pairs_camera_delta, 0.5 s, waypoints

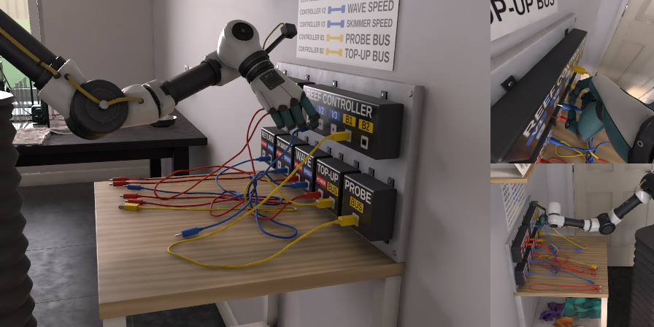R 119 -63 967, 44 81 38, 33 25 -91, 1, tips 16 34 106, 22 56 108, 7 45 62, -10 43 56, -22 42 51. Base. Camera 373, 1 -97 -26

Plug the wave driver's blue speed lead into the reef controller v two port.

position x=+2 y=-1 z=+0 rotation rx=+0.4 ry=+0.0 rz=+0.0 grip=-1 thumb thumb_x=+5 thumb_y=+16 thumb_z=-9 index index_x=-1 index_y=-15 index_z=-11 middle middle_x=+0 middle_y=+0 middle_z=+0 ring ring_x=+0 ring_y=-1 ring_z=+1 little little_x=+0 little_y=+0 little_z=+0 | base forward=+0 left=+0 turn_left=+0.0
